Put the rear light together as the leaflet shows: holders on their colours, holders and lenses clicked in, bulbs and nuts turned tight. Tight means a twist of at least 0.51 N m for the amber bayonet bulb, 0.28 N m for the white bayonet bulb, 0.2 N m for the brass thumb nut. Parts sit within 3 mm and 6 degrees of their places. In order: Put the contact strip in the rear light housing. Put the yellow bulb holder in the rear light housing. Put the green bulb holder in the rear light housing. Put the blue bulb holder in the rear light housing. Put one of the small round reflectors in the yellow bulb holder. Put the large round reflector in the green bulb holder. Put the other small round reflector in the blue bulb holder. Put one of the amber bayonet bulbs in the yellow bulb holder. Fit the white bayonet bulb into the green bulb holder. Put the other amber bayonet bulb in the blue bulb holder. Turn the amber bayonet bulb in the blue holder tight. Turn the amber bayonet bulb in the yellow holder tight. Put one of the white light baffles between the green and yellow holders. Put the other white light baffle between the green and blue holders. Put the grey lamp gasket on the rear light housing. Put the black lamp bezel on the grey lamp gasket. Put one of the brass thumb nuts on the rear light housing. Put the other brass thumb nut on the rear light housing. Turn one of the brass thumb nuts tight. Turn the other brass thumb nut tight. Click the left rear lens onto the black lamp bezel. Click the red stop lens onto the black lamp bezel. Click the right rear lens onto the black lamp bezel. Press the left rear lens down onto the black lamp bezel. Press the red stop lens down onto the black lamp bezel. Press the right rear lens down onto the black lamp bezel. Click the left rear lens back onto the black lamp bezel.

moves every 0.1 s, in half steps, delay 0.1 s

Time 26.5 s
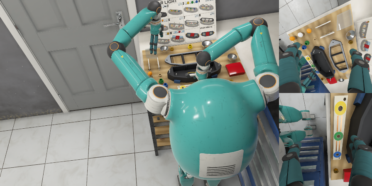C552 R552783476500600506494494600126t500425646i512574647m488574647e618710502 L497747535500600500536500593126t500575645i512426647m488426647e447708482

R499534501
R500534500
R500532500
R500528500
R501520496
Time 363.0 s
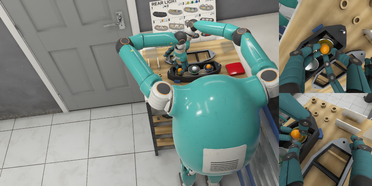C552 R522786533449575457437502577126t500425645i512574647m488574647e606730509 L527781513500600501433499574025t500522645i512480646m488480646e456711491

hold
Rt500507503
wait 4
L497502500
Rt500507502
hold
hold
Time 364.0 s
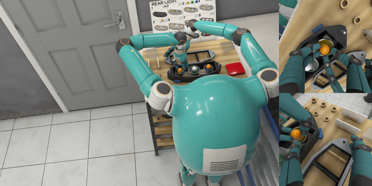C552 R522786533449574457437502577126t500425645i512574647m488574647e606730509 L527782513500600501433499574026t500522645i512479646m488479646e456711491

Lt500496500i500505500m500505500
hold
L499502501
Lt500496500i500504500m500504500
Rt500507503 Lt500496499i500503499m500503499
Lt500489495i500510496m500510496
Lt500482491i500516493m500516493
Lt500483492i500515494m500514494
Lt500482492i500516494m500516494
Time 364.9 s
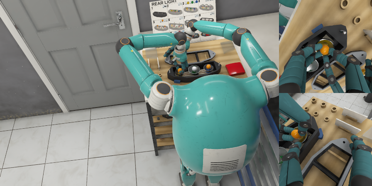C552 R522786533449574457437502577126t500425646i512574647m488574647e606730509 L527782513500600501433499574013t500515644i512485646m488485646e456712491

Lt500482492i500516494
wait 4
Lt500483492i500515494m500514494
hold
hold
L499502501t500480491i500517493m500517493
L499504501t500473485i500524489m500523489
R494512497 L499506501t500472484m500524489
R493514496 L499508501t500472484i500525488m500525488
R491516497 L499510501
R490518496 L499514501
R490520496t500506503 L497516500
